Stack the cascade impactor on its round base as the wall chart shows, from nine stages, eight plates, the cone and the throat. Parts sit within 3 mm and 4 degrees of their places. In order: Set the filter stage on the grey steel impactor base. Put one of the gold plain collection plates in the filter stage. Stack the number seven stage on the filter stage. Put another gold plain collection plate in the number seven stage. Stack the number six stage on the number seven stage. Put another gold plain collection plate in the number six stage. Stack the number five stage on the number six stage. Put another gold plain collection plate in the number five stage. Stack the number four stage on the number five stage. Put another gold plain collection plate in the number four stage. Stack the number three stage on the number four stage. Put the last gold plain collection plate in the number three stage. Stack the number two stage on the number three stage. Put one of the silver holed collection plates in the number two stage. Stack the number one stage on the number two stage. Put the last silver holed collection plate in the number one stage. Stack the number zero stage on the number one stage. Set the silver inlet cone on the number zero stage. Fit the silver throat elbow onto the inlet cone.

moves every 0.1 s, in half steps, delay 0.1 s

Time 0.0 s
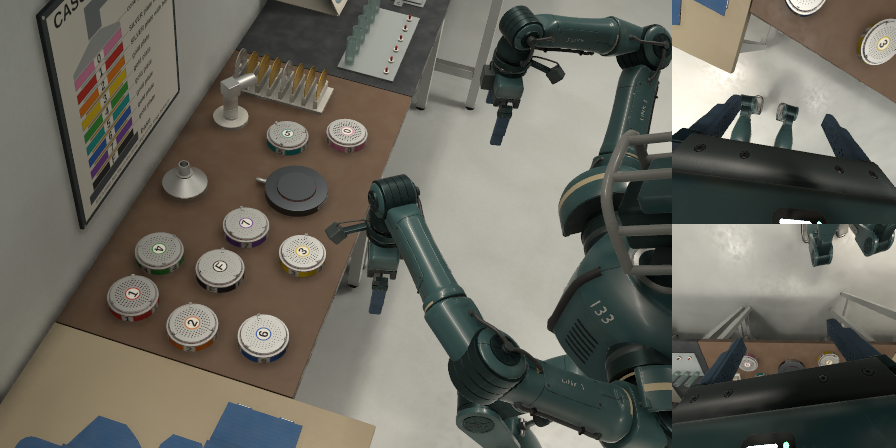C548 R604769562500600501493501400110e672737582 L545791477499600500506500600110e576747409

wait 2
R499502502497504501500
R501506504495508502500
R500508506490514503500
R499512508488518504500
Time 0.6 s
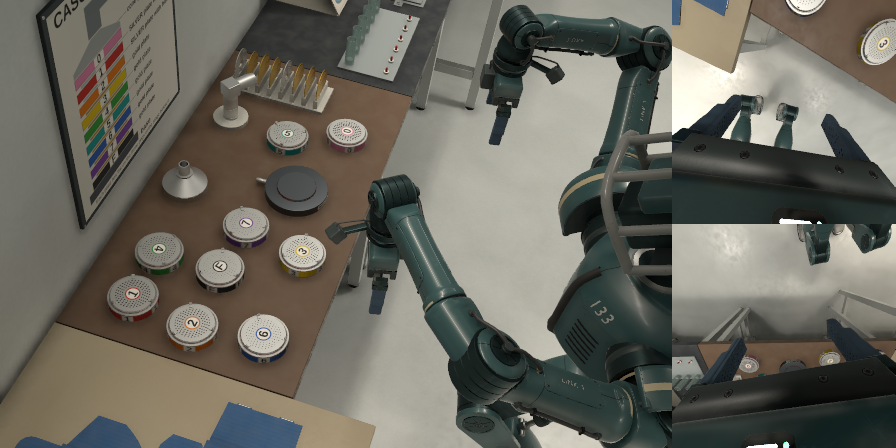C548 R604770563499600498489498401110e673738583 L545791477499600500506500600110e576747409

R497516509486524504500
R495520509482528504500e509538518
R494522506478530503500e507550523
R490526505476532502500e502554524
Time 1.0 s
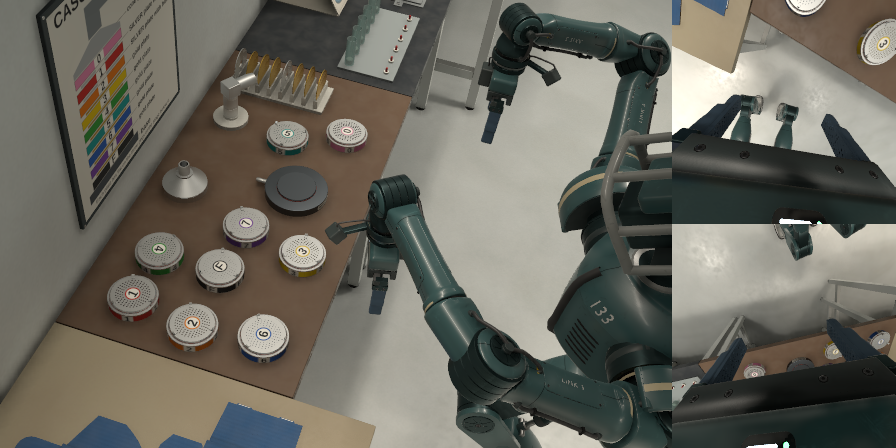C548 R603773564495599488474487404110e675744586 L545791476499600500506500600110e576747409

R485530501472534501500e501556522
R480532495471536498500e495558521
R474532489470536496500e486562523
R469530481468534493500e476560521
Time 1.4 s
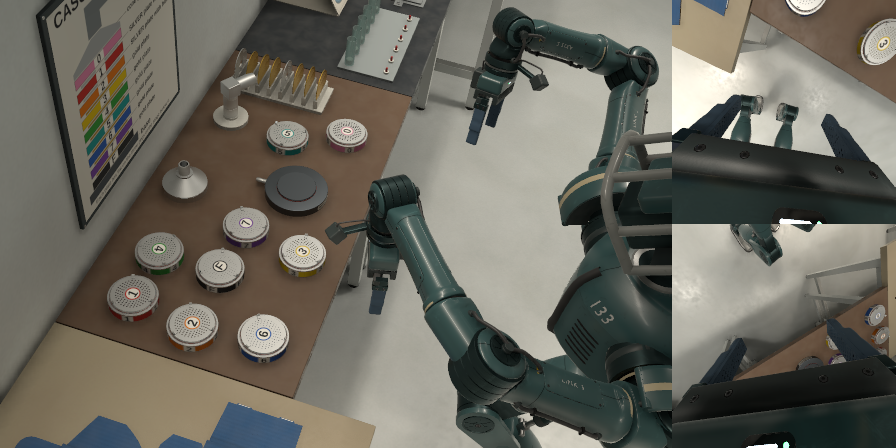C548 R600780564488594468448467421110e675756591 L545791477499600500506500600110e576747408

R465530473468532489500e466562520
R461528465469528485500e458556517
R458524456472526482500e452548515
R456518449477524481500e443536512
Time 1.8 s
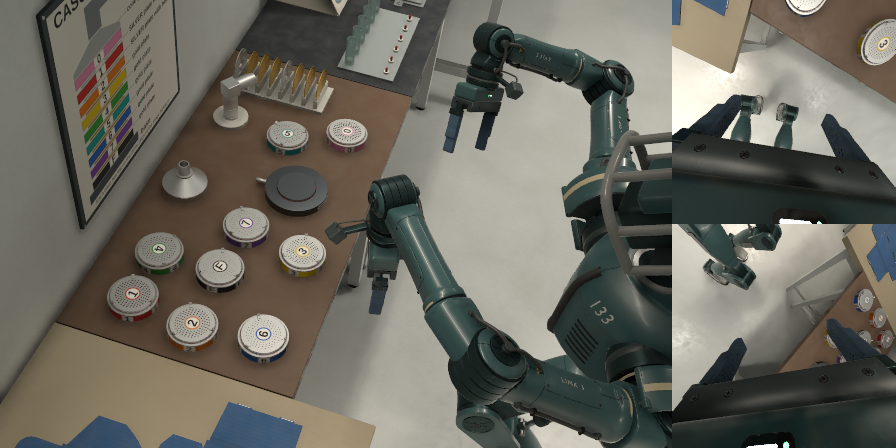C548 R592787558487585450429456445110e668769595 L545791477499600500506500600110e576747408

R456514445480522478500e440528509
R457510441483522475500e435522503
R460506439488520475500e436512501 Le500502500
R464504439491518476500e438502496
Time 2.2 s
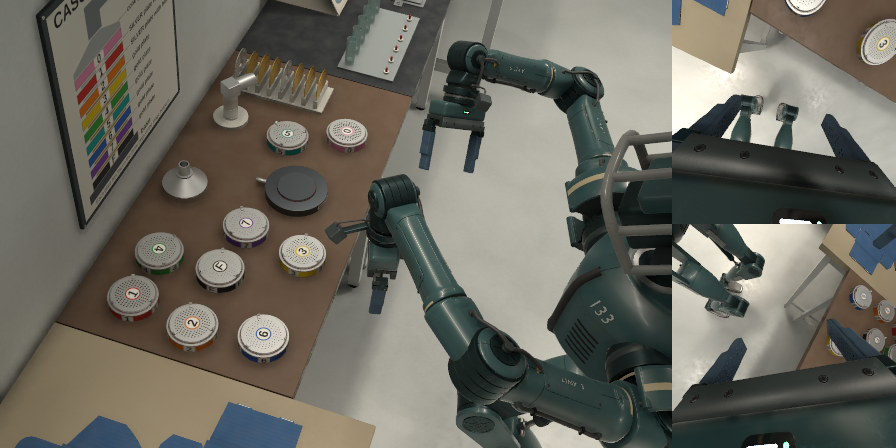C548 R582790546491579440414463464110e655776597 L545791477499600500506500600110e576747409

R465500437496518475500e436488495 Le499500502
R470502441502518475500e444480491
R477498450505518479500e451474489
R481498456507518479500e453474488
